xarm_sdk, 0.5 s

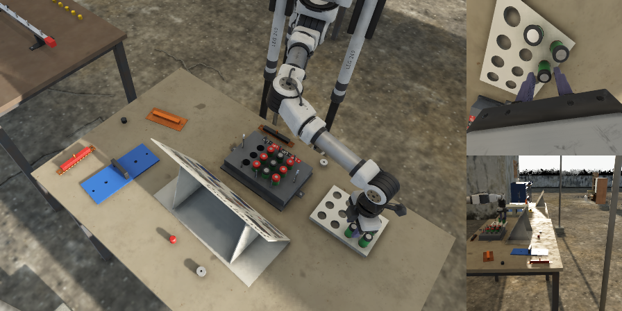R 770 344 866, 0 0 -100, 87 50 0, 38. Base. Camera 1340 180 1839, -54 -22 -81, -42 91 3
arm.set_servo_cartesian([770.3, 344.5, 866.1, 179.9, 0.4, 120.0])
arm.set_gripper_position(292)
base.move(0.0, 0.0, 0.0)

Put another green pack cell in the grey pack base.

arm.set_servo_cartesian([770.1, 345.0, 860.7, 179.8, 0.3, 120.0])
arm.set_gripper_position(0)
